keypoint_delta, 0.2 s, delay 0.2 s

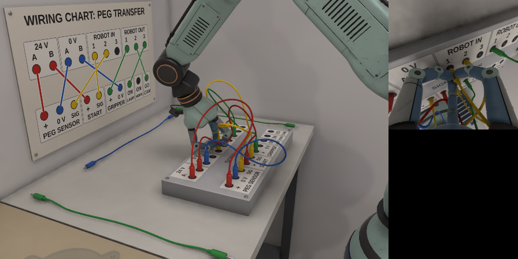R 60 377 873, 45 87 19, 81 -49 33, 7, tips 0 -9 130, 12 4 133, -12 5 133. Base. Camera 436, 0 36 93, 100 1 0

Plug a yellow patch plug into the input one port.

R515494503479507498468518497t500499501i496499497m505499497
